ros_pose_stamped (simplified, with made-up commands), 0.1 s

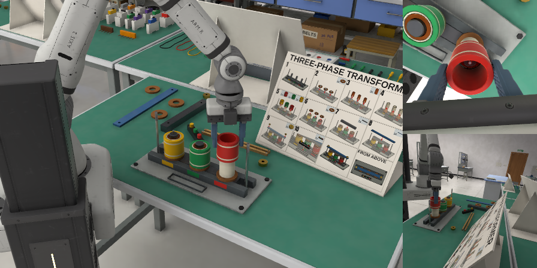R 55 -440 945, 0 0 -100, -12 -99 0, 58. Base. Camera -971 -178 1620, 84 -16 -52, -18 -98 0
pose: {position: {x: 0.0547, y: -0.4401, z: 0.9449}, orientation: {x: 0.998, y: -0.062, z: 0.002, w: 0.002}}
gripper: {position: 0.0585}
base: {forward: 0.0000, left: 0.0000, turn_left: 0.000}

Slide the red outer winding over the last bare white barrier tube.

pose: {position: {x: 0.0547, y: -0.4401, z: 0.9345}, orientation: {x: 0.998, y: -0.062, z: 0.002, w: 0.002}}
gripper: {position: 0.0476}
base: {forward: -0.0001, left: 0.0000, turn_left: 0.000}
